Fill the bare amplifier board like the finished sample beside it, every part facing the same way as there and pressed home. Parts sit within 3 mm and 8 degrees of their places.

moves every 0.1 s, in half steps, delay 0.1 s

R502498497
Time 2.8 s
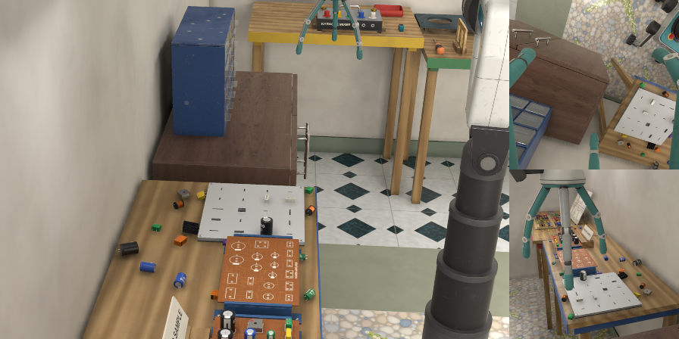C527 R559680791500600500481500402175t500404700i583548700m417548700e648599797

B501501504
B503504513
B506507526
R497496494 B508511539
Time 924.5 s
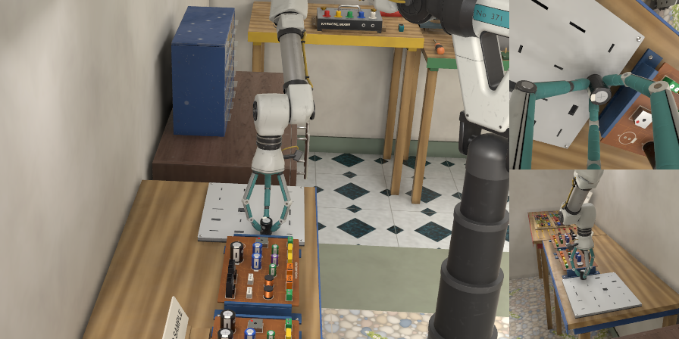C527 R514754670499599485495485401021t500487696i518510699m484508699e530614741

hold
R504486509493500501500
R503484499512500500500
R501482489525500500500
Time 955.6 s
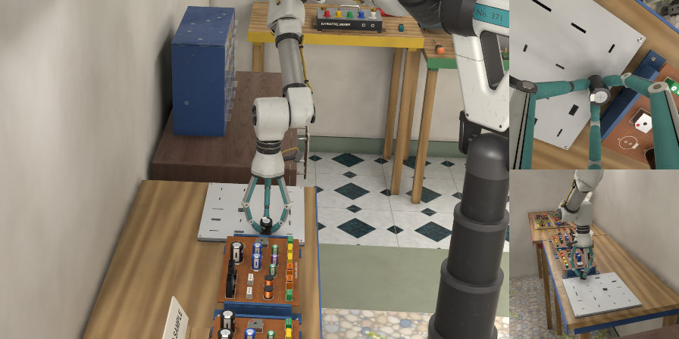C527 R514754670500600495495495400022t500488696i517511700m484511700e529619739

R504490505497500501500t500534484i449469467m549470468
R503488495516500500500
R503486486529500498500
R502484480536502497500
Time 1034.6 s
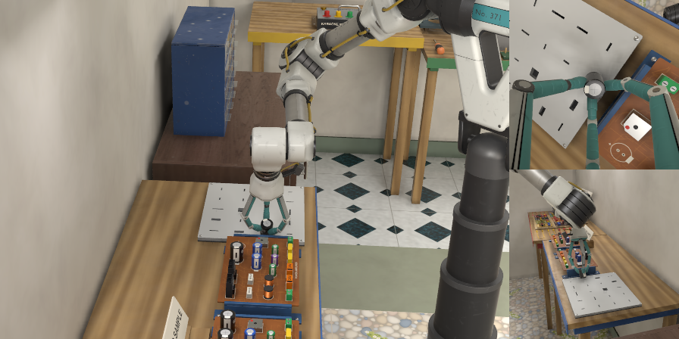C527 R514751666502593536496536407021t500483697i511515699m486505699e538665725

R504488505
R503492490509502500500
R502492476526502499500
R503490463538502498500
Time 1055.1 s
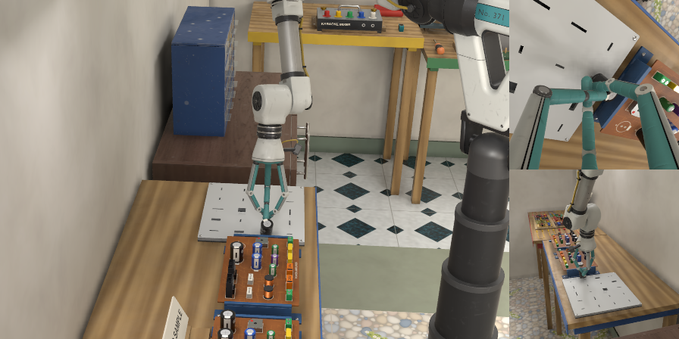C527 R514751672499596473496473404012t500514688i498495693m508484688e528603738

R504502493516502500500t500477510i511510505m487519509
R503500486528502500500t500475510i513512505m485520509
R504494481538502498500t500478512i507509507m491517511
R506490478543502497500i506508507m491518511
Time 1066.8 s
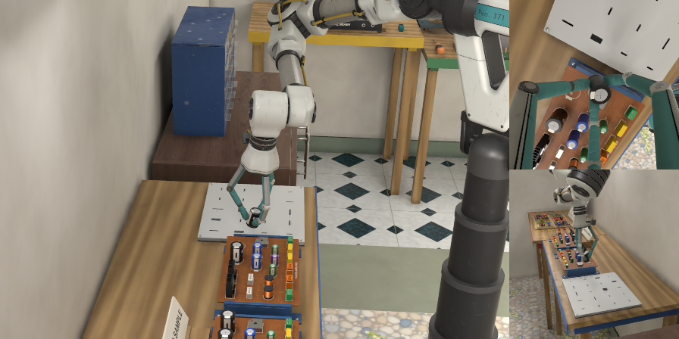C527 R504739653492599512600508499021t500488698i518511699m485509698e529643732

R472502461502386476500
R472506464499388477500
R477510468498398478500
R482512476497412480500t501532486i446473468m551475468
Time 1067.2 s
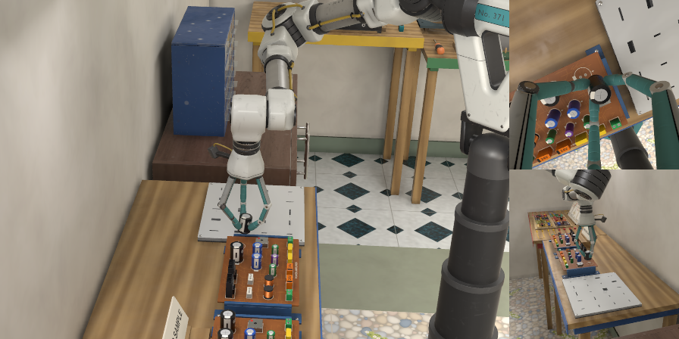C527 R500740647500599510579494560021t500488698i518511699m485509698e526646725

R488518481497432485500
R491520488496452491500t501529488i450475472m548477472
R497516494498472496500t501522492i458480479m540483479
Rt501520493m539484481
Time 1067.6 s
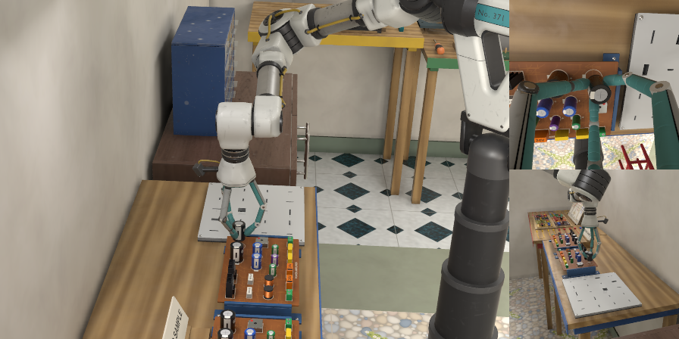C527 R497743644505599509550490586021t500487698i518511699m485509698e524648721

Rm539483480
R503498499
R503498499500500500500
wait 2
R503500499
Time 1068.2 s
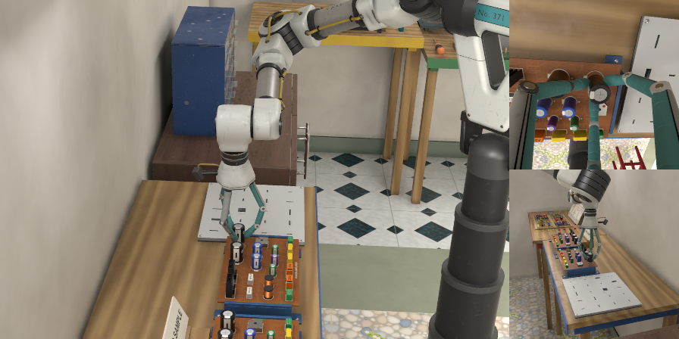C527 R497744643505599509547490588022t500487698i518511699m485509698e524649720

R503504499
R504504500
R504504500
R504502500
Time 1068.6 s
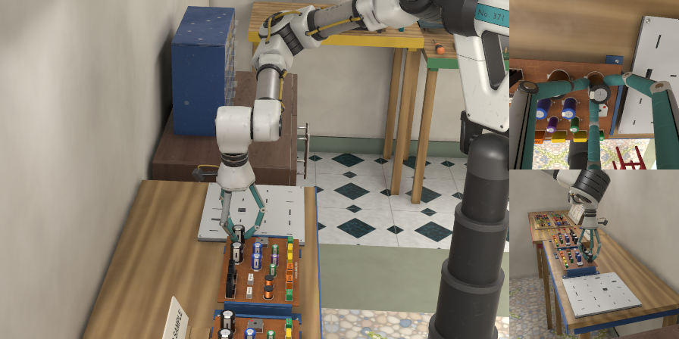C527 R497745643505599509547490588022t500487698i518511699m485509698e524649720

R502502501
R502504501
hold
R504504500
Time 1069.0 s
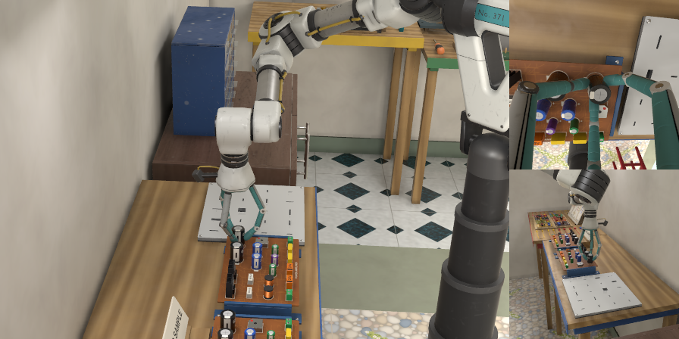C527 R497746643504599509547490588022t500487698i518511699m485509698e524649720

Rt501524491i453477475m544481476
Rt501528489i449474471m548478472
Rt501532486i445472466m552476468
Rt501532486
Rt501531487i446473467
R504502500502500501500t501531487i447473468
R504504498503500499500
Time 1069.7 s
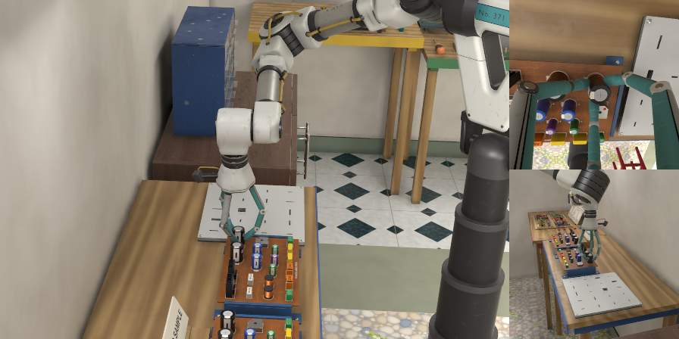C527 R497746643504599509547490588021t500487698i518511699m485509698e524650720

R504506498504500500500
R505508498
R505508498503500499500
R504510500
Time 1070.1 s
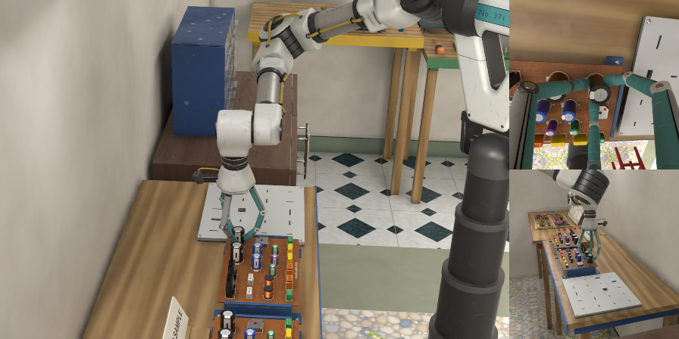C527 R497746643504599511547488587021t500487698i518511699m485509698e524651719

hold
hold
hold
R506510501502500501500
R506512501503500499500t501530488i446473468
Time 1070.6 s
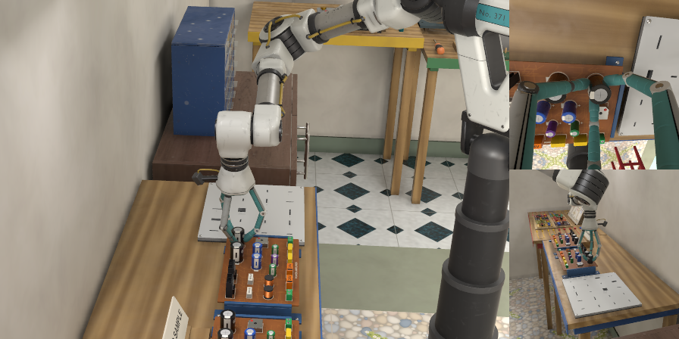C527 R497747643504599512547488587021t500487698i518511699m485509698e524651718

R506514501
R506516501
hold
R508516502
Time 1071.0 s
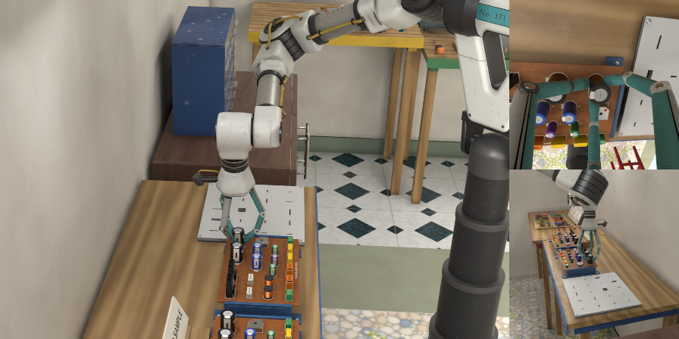C527 R497747643504599513547487587021t500487698i518511699m485509698e524652717

hold
Rt500537482i449471471m547473472
hold
hold
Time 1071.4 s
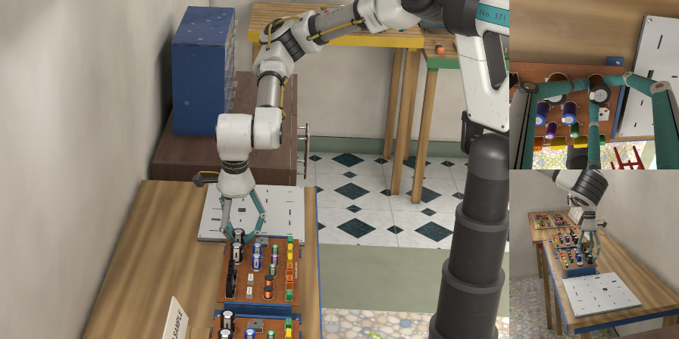C527 R497748643504599513547487587021t500488698i518511699m485508698e524652717

R505504503
R505498503
R505496503
R506492501
hold
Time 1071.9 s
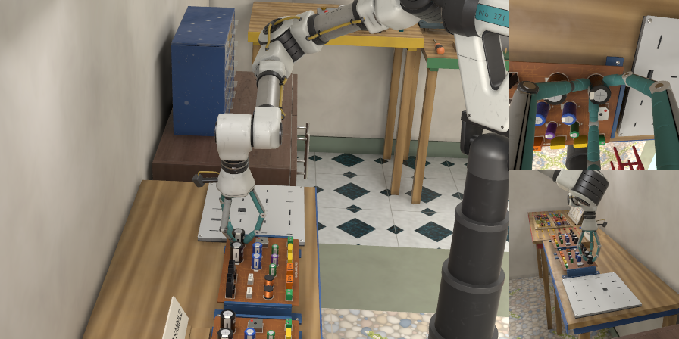C527 R497747643504599513547487587021t500488697i518510699m485508698e524652717

Rm549474471
R504494500
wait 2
Rt500529487i457476478m541478478
R504496500t500522492i466481485m532484485
Rt500514496i475487491m523489491
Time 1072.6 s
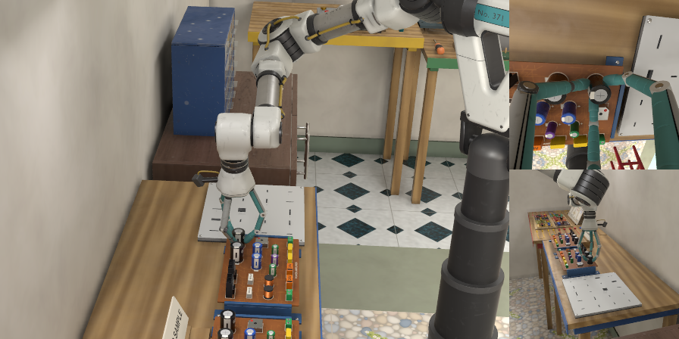C527 R497747643504599513547487587022t500487698i519510699m485508698e524652718

Rt500509497i481491494m517493494
Rt500505499i487494497m511497497
Rt500502500i491496498m507499498
Rt500501500i493497498m506499498
Ri493497498m505499499
Rt500499500i502501500m499501500
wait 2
Rt500499500i501501500m499501500
Ri502501500
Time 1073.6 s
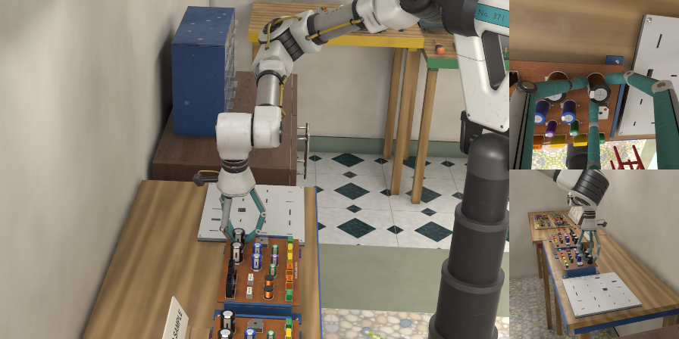C527 R497747643505599513547486587029t500483699i522512700m482510699e524652718

Rm498501500
Rt500498500i502501500
Ri501501500m498501500
Rt500498500m498501500
Rt500497500i501501499m498501500
Rm498502500
Rt500497500m498502500
Rt500497500i502502500m498502500
Rm497501500
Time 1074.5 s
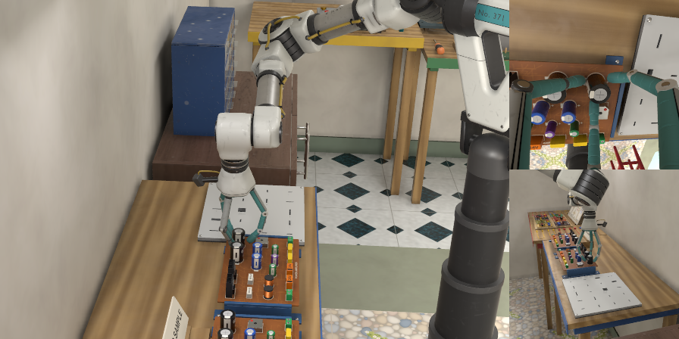C527 R497747643505599513547486587039t500478699i525514699m478513699e524652718

R503494499
R503474499m498501500
R503448499
R503416499
R505392498
